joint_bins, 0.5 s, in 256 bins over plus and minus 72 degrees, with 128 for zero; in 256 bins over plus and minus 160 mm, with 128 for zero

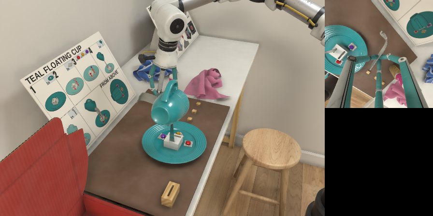R joints 121 22 -115 80 -74 74 -54, 647 -32 106, 15 -2 -99, 29 -96 6, 0, tips 0 -8 199, 4 3 199, -4 3 199. Torso joints 245. Base. Camera 248 782 689, 35 -74 -57, -90 -43 0

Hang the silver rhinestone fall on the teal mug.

145 130 124 192 56 124 225 10 128 128 128 128 128 128 128 128 128 128 128 128 128
